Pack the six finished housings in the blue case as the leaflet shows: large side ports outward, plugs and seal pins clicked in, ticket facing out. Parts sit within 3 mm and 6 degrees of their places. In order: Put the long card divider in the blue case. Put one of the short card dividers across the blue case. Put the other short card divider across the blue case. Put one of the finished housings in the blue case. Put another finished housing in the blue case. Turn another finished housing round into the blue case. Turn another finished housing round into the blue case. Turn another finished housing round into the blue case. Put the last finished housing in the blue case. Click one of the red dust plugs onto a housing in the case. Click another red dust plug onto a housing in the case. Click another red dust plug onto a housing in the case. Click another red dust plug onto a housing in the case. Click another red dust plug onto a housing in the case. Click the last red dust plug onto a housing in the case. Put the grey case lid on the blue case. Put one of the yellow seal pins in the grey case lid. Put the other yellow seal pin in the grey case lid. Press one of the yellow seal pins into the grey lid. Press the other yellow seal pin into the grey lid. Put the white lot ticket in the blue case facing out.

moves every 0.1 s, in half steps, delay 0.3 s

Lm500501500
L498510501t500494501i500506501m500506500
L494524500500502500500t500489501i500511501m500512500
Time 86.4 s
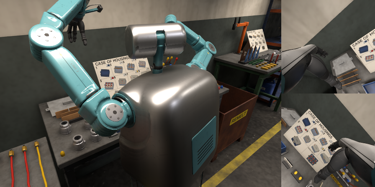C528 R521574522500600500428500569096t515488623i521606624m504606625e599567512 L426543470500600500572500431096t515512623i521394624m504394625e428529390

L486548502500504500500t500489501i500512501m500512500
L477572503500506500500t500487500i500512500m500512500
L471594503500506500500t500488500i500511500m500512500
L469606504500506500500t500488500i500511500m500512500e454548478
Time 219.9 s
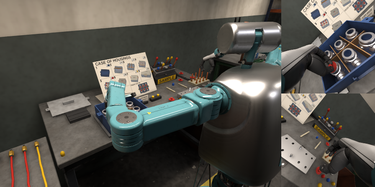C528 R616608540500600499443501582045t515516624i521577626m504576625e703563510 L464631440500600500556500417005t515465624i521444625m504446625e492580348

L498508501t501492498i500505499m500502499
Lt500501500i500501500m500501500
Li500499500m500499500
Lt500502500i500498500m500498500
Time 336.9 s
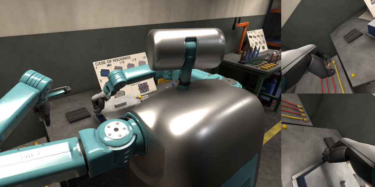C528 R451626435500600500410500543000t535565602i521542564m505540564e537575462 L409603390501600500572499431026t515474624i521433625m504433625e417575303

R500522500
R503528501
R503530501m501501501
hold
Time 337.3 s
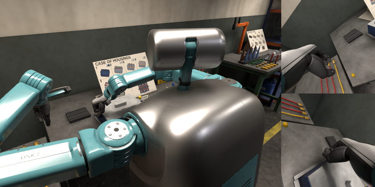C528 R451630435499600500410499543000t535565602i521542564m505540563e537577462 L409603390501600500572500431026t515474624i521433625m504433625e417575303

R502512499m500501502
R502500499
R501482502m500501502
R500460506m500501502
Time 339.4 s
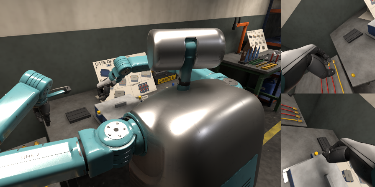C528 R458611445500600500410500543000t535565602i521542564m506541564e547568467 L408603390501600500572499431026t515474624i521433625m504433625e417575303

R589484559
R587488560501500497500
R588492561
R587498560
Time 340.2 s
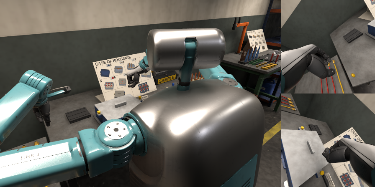C528 R494606470500600500410500543000t535565602i521542564m506541564e587569478 L409603390501600500572499431026t515474624i521433625m504433625e417575303

R501520502e506500500
hold
hold
R500500500
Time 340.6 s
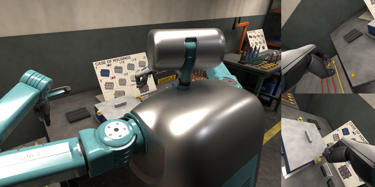C528 R503612476500600500410500543000t535565602i521542564m506541564e597573478 L409603390501600500572499431026t515474624i521433625m504433625e417575303

hold
R501506497
R502518495
R503536490
R502552484
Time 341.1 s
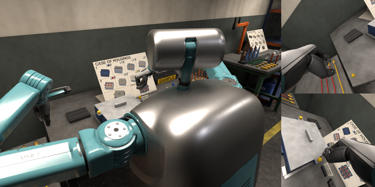C528 R503612476500600500410500543000t535565602i521542564m506541564e597573478 L409603390501600500572499431026t515474624i521433625m504433625e417575303

R503558481
R503552486
R503542492
R503534497
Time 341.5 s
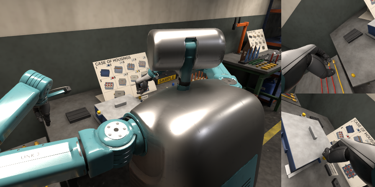C528 R504622473501600500410500543000t535565602i521542564m506541564e597577478 L409603390501600500572499431026t515474624i521433625m504433625e417575303

R499526498
R499522498
R500522500
R502528499m500500501
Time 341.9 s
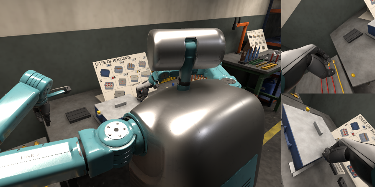C528 R504629472500600500410500544000t535565602i521542564m506541564e598581478 L409603390501600500572499431026t515474624i521433625m504433625e417575303

R503530501497500499500
hold
R502512499
R502500499m499501502
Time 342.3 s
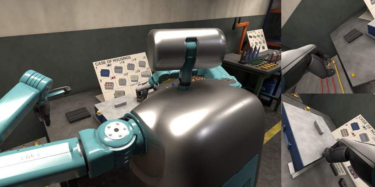C528 R504630472499600502410498543000t535565602i521542564m506540563e598582478 L409603389501600500572500431026t515474624i521433625m504433625e417575303

R500482500
R500458504m499500502
R498440512e498464501
R497432519m501500500
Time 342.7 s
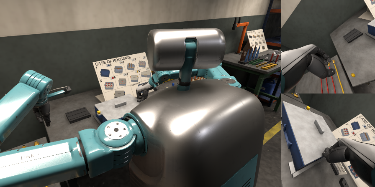C528 R504630472499600500410499543000t535565602i521542564m505540564e598582478 L408603390501600500572499431026t515474624i521433625m504433625e417575303

R497440519m501500499
R497454514
R497472510
hold
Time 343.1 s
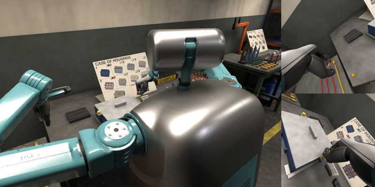C528 R504618475499600500410499543000t535565602i521542564m505540565e598577478 L409603390501600500572499431026t515474624i521433625m504433625e417575303

hold
hold
Rt500499502i500497504
Rt499488511i499492522m500499512
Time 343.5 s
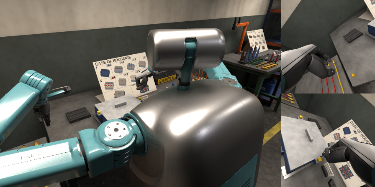C528 R503613476500600500410500543000t535565602i521542564m506540564e597574478 L409603390501600500572499431026t515474624i521433625m504433625e417575303

Rt496467522i500511551m499510540
Rt491441521i502549559m499541557
Rt483441511i503565542m498564548
Rt486458502i500551514m499557524
Rt489475497i499526498
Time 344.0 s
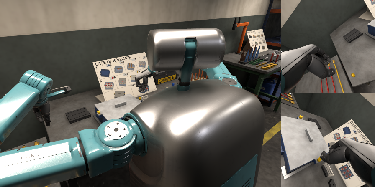C528 R503614476500600500410500543000t532536623i521548613m505547601e597574478 L409603390501600500572499431026t515474624i521433625m504433625e417575303

Rt494488497i499510497m500513499
Rt496493498i500506498
hold
Rm500501500
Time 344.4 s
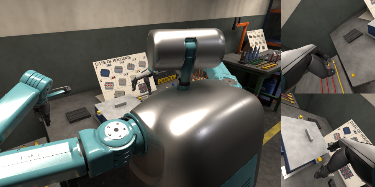C528 R503614476500600500410500543096t517491624i521601626m504603626e597574478 L409603390501600500572499431026t515474624i521433625m504433625e417575303

Rt500499500i500504499
hold
R501500502t500507501i500498500m500496500
R501502508500504500500t500513501i500490501m500490500
R502504516500510500500t500513501i500485501m500488500
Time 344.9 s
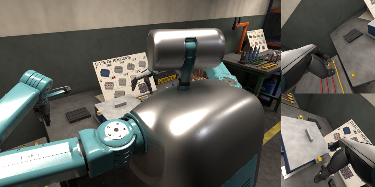C528 R503614476500600500410500543096t515488623i521604625m504606625e597574478 L409603390501600500572499431026t515474624i521433625m504433625e417575303

R503508529500518500500t500511501i500488500m500488500
R505510539500526500500i500489500m500488501
R505514550500532500500i500489500m500488500
R506518556499534498500t500501498i500488500m500488500
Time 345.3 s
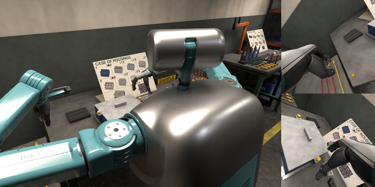C528 R503614478500600500411500546085t515497624i521595626m504598625e597574478 L409603390501600500572499431026t515474624i521433625m504433625e417575303

R506520558500536500500t500506499i500488500m500488500
R506522556500536500500t500509500i500488500m500488500
R505524550502532499500t500510500i500488500m500488500e490502502
R504528542502528499500t500510500i500488500m500487500
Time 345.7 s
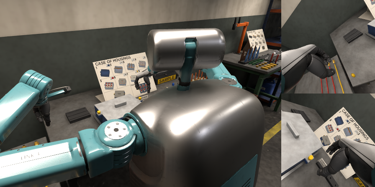C528 R505617490500600499425500567061t515504625i521579626m504582625e596576478 L409603390501600500572499431026t515474624i521433625m504433625e417575303

R502528527502518499500t500510500i500494500m500493500
R502528510500508500500t500511500i500496500m500494500
R501516502t500512500i500498500m500497500
R500506500t500506500m500499500
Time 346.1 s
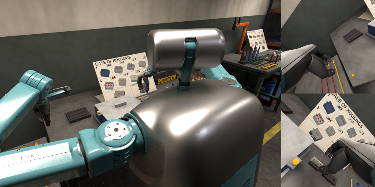C528 R505622499500600500441500580039t515514625i521567626m504569626e594577478 L408603390501600500572499431026t515474624i521433625m504433625e417575303

Rt500504499i500496499m500497499
Rt500503500i500500499m500499500
R500500500t500504499i500499499
Rt500508498i500497499m500498499
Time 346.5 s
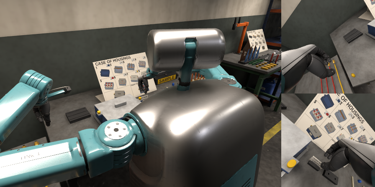C528 R506626500500600500443500583021t515527625i521562626m504563625e593578478 L409603390501600500572499431026t515474624i521433625m504433625e417575303

Rt500502500i500501501m500501500
Rt500503499i499500500m500499499
Rt500506498i500498499m500498499
Rt500499500i500501500m500501500
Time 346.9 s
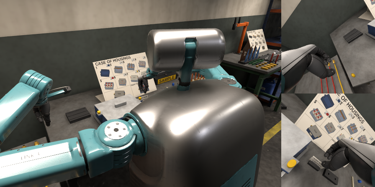C528 R506626500500600500443500582013t515532623i521560624m504561625e593578478 L409603390501600500572499431026t515474624i521433625m504433625e417575303

Rm500501501
Rt500496502i500503501
Rt500498501
hold
hold
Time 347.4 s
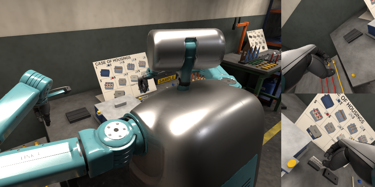C528 R506626500500600500443500582013t515533623i521561625m504562625e593578478 L409603390501600500572499431026t515474624i521433625m504433625e417575303

R500510500
R500520500
R500534500
R500542500t500502500i500498500m500497500
R500538500t500505500i500496500m500495500
R500528500m500495500
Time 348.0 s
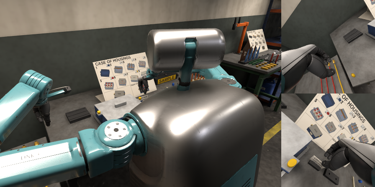C528 R506628500500600500443500582016t515532624i521562625m504562625e593580478 L409603390501600500572499431026t515474624i521433625m504433625e417575303

Rt500504500i500496500m500494500
Rt500504500i500496500m500494500
R500500500t500504500i500496500m500494499
Rt500504500i500495500
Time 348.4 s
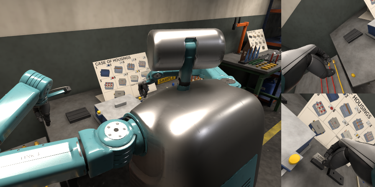C528 R506635500500600500443500582009t515535624i521559625m504558626e593583478 L409603390501600500572499431026t515474624i521433625m504433625e417575303

Rt500499500i500495500m500499500
Rt500502499i500499499m500499499
Rt500507498i500498499m500497499
Rt501513496i500496498m500496498
